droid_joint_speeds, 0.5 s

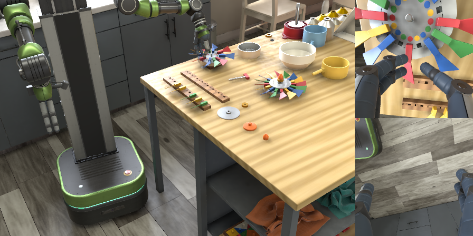R joints -4 55 20 3 -115 5, 659 -171 1046, 0 0 -100, 100 0 0, 126, tips 0 -75 146, 12 74 147, -12 74 147. L joints 90 1 81 38 -77 94, 143 614 895, -4 -1 -100, 98 20 -4, 20, tips 0 19 145, 12 -18 147, -12 -18 147. Torso joints 837. Base. Camera 1911 -129 1810, -78 26 -56, 35 93 -6

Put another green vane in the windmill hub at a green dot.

[0.00, -0.01, 0.02, 0.00, -0.01, 0.00, 0.00, 0.000, 0.000, 0.000, 0.000, 0.000, 0.000, 0.000, 0.000, 0.000, -0.57, -0.22, 0.24, -0.08, 0.33, 0.49, 0.84, 0.000, 0.000, 0.000, 0.000, 0.000, 0.000, 0.000, 0.000, 0.000, 0.000, 0.000, 0.000, 0.000]
